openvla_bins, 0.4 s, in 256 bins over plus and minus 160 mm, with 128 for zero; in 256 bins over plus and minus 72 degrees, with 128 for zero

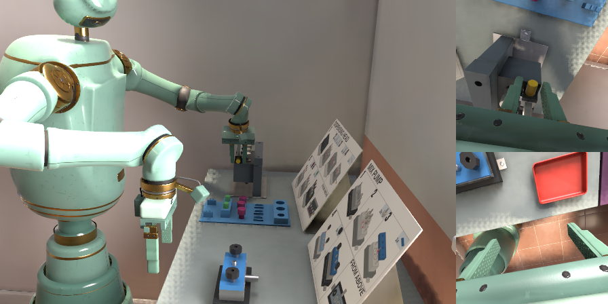R -134 195 917, -2 96 28, -8 28 -96, 110. L 37 25 1636, 0 86 52, -100 -5 8, 30. Base. Camera 1404, 2 -96 -28

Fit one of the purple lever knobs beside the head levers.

128 128 128 128 128 128 255 127 127 106 127 117 125 89 128 128 128
